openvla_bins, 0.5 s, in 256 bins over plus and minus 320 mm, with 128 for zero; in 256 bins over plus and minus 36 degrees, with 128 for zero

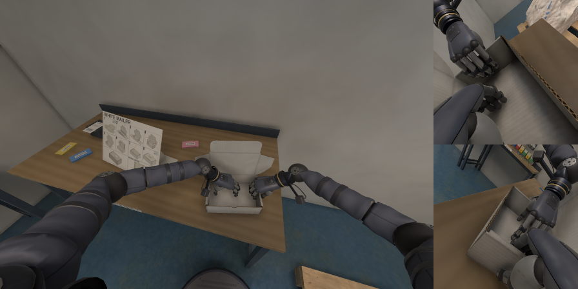R 194 250 686, -12 72 68, -99 -11 -6, 4, tips 15 38 124, 20 56 125, 4 57 124, -12 62 120, -28 62 109. L 45 243 714, 0 72 69, -100 -2 2, 79, tips 15 2 124, 21 -95 124, 4 -89 123, -13 -94 122, -27 -95 107. Base. Head 6 43. Camera 1482, 0 -73 -69

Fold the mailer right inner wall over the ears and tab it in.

127 130 130 127 158 95 0 128 128 128 128 128 128 128 128 128 128 128 128 128 128 128 128 128 128 128 128 128 205 128 128 128 128 128 128 128 128 128 128 128 128 128 128 128 128 128 128 128 128
